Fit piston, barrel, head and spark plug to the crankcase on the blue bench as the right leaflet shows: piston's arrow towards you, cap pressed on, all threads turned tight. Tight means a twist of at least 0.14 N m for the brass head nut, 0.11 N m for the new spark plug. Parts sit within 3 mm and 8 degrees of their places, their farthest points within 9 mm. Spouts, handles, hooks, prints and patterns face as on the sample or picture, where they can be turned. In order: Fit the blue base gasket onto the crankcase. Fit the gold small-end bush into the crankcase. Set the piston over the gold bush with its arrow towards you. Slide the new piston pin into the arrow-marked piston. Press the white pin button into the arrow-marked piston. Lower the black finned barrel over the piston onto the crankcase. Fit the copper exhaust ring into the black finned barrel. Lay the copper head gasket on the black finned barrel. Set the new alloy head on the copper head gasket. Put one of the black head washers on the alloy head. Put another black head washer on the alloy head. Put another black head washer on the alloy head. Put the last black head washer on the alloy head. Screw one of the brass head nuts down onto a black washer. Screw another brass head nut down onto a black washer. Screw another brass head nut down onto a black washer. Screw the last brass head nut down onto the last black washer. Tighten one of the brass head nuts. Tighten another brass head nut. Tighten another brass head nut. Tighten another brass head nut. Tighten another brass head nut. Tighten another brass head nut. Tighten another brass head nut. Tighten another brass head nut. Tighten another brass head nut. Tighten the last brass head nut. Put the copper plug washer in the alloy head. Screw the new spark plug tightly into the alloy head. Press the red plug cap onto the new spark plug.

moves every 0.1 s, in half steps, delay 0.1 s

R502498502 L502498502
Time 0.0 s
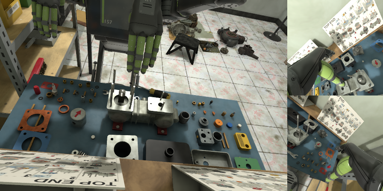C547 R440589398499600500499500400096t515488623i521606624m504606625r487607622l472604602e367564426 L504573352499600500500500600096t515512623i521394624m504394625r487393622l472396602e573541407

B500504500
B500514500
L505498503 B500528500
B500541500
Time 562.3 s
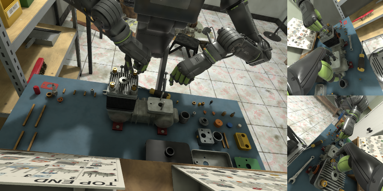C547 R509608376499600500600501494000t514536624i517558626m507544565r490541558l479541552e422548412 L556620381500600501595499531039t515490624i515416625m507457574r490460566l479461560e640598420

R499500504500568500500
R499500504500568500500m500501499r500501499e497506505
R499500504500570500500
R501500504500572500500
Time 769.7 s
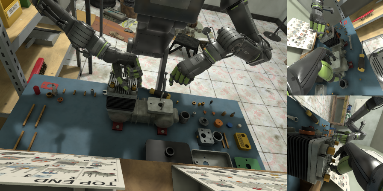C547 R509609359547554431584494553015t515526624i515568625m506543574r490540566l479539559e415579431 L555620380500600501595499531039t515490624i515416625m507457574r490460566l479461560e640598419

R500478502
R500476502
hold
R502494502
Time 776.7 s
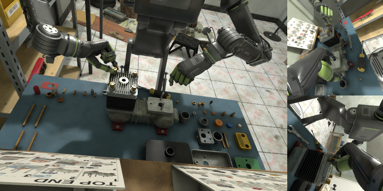C547 R491609375579554471537495593000t514540623i516561623m507545563r490542556l478542551e414578432 L555620380500600501595499531039t515490624i515416625m507457574r490460566l479461560e640598420

R501496516500534500500
R501494514500524498500
Rt513549460i514447458r500501499
R500494510500502500500
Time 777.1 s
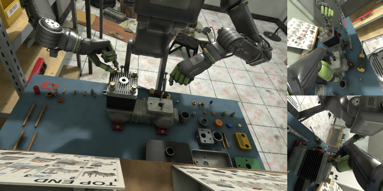C547 R491609375574553459551495586000t513540623i516560623m507545563r490542556l478542551e411576439 L555620380500600501595499531039t515490624i515416625m507457574r490460566l479461560e640598420

hold
hold
hold
R500496512500512500500
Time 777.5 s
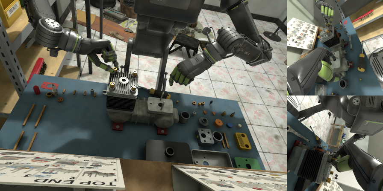C547 R491609375573554458552495585000t514540623i516561623m507545563r490543556l478542551e410575439 L555620380500600501595499531039t515490624i515416625m507457574r490460566l479461560e640598420

R503496514500524500500
R503494514502518500500
hold
hold
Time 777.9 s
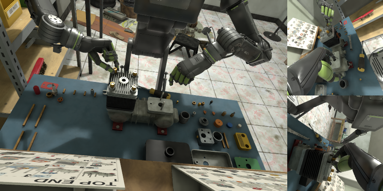C547 R491609376568554450561495579000t514540623i516561623m507545563r490543556l478542551e408573443 L555620380500600501595499531039t515490624i515416625m507457574r490460566l479461560e640598420

R500496512500500500500
R502496512500502500500
R503494514500512500500
R503494514500520500500
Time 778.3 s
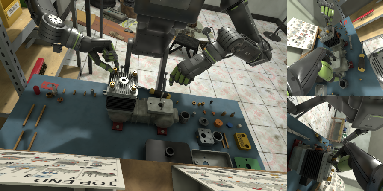C547 R491609376566554448565495576000t514540623i516561623m507545563r490543556l478542551e408572445 L555620380500600501595499531039t515490624i515416625m507457574r490460566l479461560e640598420

R503496514500516500500
hold
hold
hold
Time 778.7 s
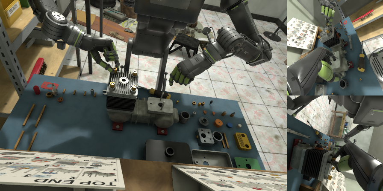C547 R491609376562554443570495571000t514540623i516561623m507545563r490543556l478542551e407570447 L555620380500600501595499531039t515490624i515416625m507457574r490460566l479461560e640598420

hold
R505494513500514500500
R505494515500528500500
R505494515500522500500
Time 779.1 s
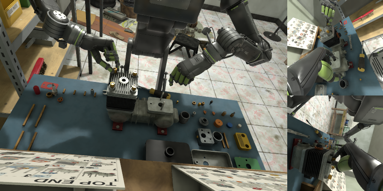C547 R491609376558554439575495566000t514540623i516561623m507545563r490543556l478542551e406569448 L555620380500600501595499531039t515490624i515416625m507457574r490460566l479461560e640598420

hold
hold
R504496511502506500500
R505494513502510500500
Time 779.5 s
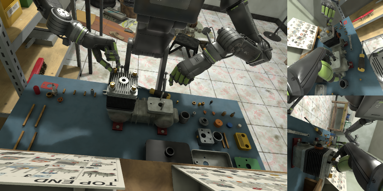C547 R491609376554554435579495561000t514540623i516561623m507545563r490543556l478542551e405567451 L555620380500600501595499531039t515490624i515416625m507457574r490460566l479461560e640598420

R505494513500508500500
Rt514549460i515447459
hold
hold
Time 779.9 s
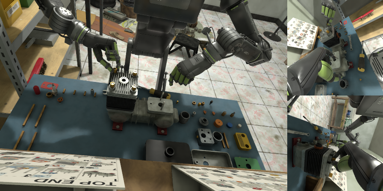C547 R491609376550554432582495557000t514540623i516561623m507545563r490543556l478542551e405566452 L555620380500600501595499531039t515490624i515416625m507457574r490460566l479461560e640598420

hold
R507496513500512500500
R507496513502520500500
R507496513502516500500
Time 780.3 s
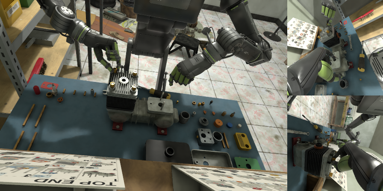C547 R491609376546554429585495552000t514540623i516561624m507545563r490543556l478542551e405565453 L555620380500600501595499531039t515490624i515416625m507457574r490460566l479461560e640598420

hold
hold
Rt510542473i510456473
Rt504516494i503483494
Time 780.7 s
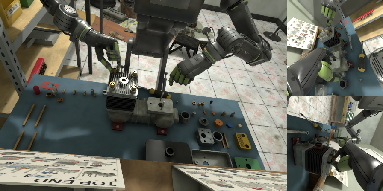C547 R491609376543554428588495548000t514540623i516561624m507545563r490543556l478542551e404564454 L555620380500600501595499531039t515490624i515416625m507457574r490460566l479461560e640598420

Rt500499500i500501500
Rt500499499i499505500
Rt500498498i499507500
Rt501491499i499509501m500499505r500499504l500499502
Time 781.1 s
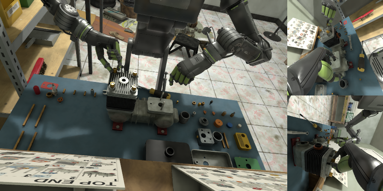C547 R491609377543554428587494548006t513534623i515564624m507545563r490543556l478542551e404563454 L555620381500600501595499531039t515490624i515416625m507457574r490460566l479461560e640598419

Rt502490500i500504501m500499506l501498505
R502498500500496500500t502492501i500500501m500500506r500498507l500499504
R499498496500478500500t501498501m500500506r500500504
R497498494500456500500t500501501m499500505r500501503l500500502
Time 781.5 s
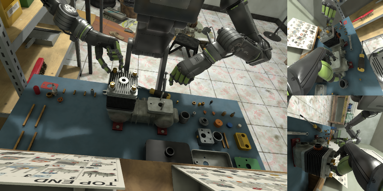C547 R491609377548554431584494554016t515524624i515568625m507544570r490541562l478540556e405565453 L555620381500600501595499531039t515490624i515416625m507457574r490460566l479461560e640598419

R495498493500448500500m499499503r500500502e517542450
R497498494500446500500m500500502r500499503l501499503e523542440
R499498494500446500500m500500501l501499503
R499498494500446500500
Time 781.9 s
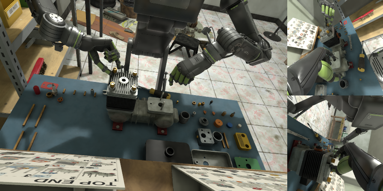C547 R491609376572553455556494583014t515526624i515567625m506543574r490540566l479539559e410575441 L555620380500600501595499531039t515490624i515416625m507457574r490460566l479461560e640598419

R499498494498446502500
R499498494498446502500
R501498494500446502500e549514419
R501498494500446502500
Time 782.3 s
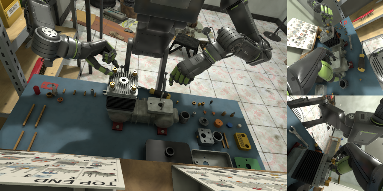C547 R490609376584553487518495598014t515526624i515567625m506543574r490540566l479539560e419581424 L555620380500600501595499531039t515490624i515416625m507457574r490460566l479461560e640598420

R503498493500446502500
R505500495500450502500e555494428
R504498497500468502500
hold
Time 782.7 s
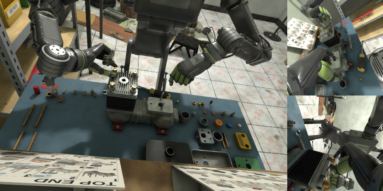C547 R490609375583554515485495599014t515526624i515567625m506543574r490540566l479539560e428581413 L555620380500600501595499531039t515490624i515416625m507457574r490460566l479461560e640598420

hold
hold
hold
hold
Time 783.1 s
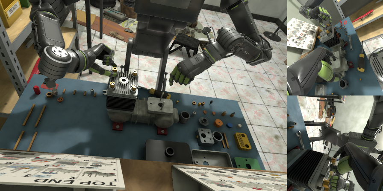C547 R490609375582554517483495598014t515526624i515567625m506543574r490540566l479539560e430580411 L555620381500600501595499531039t515490624i515416625m507457574r490460566l479461560e640598420

Rt500505500i500497500
R502498502
Rt500505500i500496500
Rt500504500i500497500
Rt500504500i500496500
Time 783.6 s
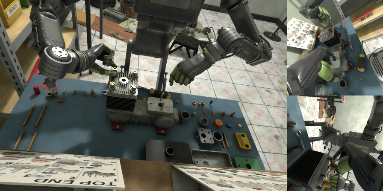C547 R490609375582554517484495599008t515531624i515564625m506543574r490540566l479539560e430580411 L555620380500600501595499531039t515490624i515416625m507457574r490460566l479461560e640598420

Rt500504500
Rt500504500i501496500
Rt499500500i501496500
Rt501511496i502490496l500500499
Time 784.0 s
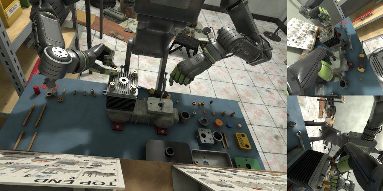C547 R490609375582554517484495599001t515535624i516559625m506543574r490540566l479539560e430580411 L555620380500600501595499531039t515490624i515416625m507457574r490460566l479461560e640598420

Rt504534483i506468483m500500497r500500498l500500498
Rt509550464i511454464r500500497l501500497
R500498502500502500500t510553458i512451458m500500497r500500497
R499498504500514498500t510552459i513451458m500500497r500500497l501501497
R498496511500526498500t510550461i513449457m500500497r500500497
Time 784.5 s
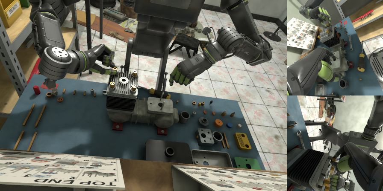C547 R491609374583554513488495599000t515541622i516561624m506544570r490540562l479539556e429580412 L556620380500600501595499531039t515490624i515416625m507457574r490460566l479461560e640598420

R496496513498532500500t510547463m500500497r500500497l500500498
R496496513498530500500i513448458m500500497r500500497l500500498e463492542
R496494511500518500500t511549462i513449460m500500497l500500498
Rt512549461m500500497r500501497l500501498
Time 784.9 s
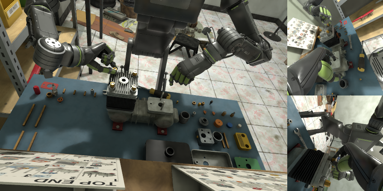C547 R491609375584554496507496600000t513539623i516560623m506544566r490540559l479540553e422579419 L556620380500600501595499531039t515490624i515416625m507457574r490460566l479461560e640598420

hold
Rm500501498l500501499
R497494507500502500500
R496496509500506500500i513450461r500501499l500501499
R494496509500508498500
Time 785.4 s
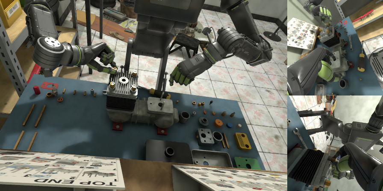C547 R491609375584554496508495600000t513539623i516560623m506545563r490541557l478541552e421579420 L556620380500600501595499531039t515490624i515416625m507457574r490460566l479461560e640598420

hold
R493494507t513550460m500500499r499502499
hold
hold
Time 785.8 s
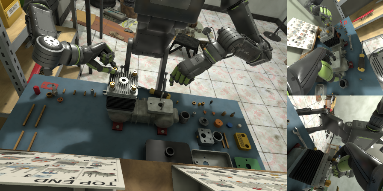C547 R491609375584553494511495599000t513539623i516560623m506545563r490543556l478542551e421579421 L556620380500600501595500531039t515490624i515416625m507457574r490460566l479461560e640598420

R494494511498518500500
R494494513498530500500
R494494513500522500500
hold
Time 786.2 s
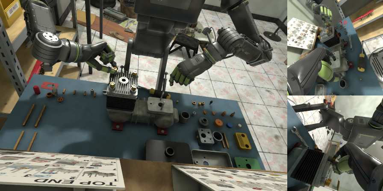C547 R491609375583554484522496597000t513539623i516560623m506545562r490543556l478542551e418579426 L556620380500600501595500531039t515490624i515416625m507457574r490460566l479461560e640598420

hold
hold
hold
hold
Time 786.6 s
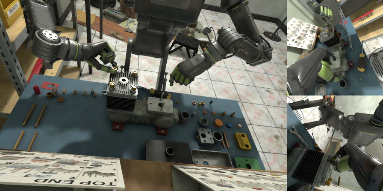C547 R491609375582554482525495597000t513539623i516560623m506545562r490543556l478542551e417579427 L556620380500600501595499531039t515490624i515416625m507457574r490460566l479461560e640598420

Rt514550459i513451462
hold
hold
hold
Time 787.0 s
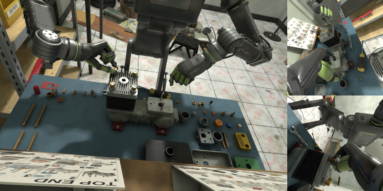C547 R491609375582554481525495597000t513539623i516560623m506545562r490543556l478542551e417579427 L556620380500600501595499531039t515490624i515416625m507457574r490460566l479461560e640598420

R494496511500516500500
R494496513500528500500
R496494513500520500500
hold
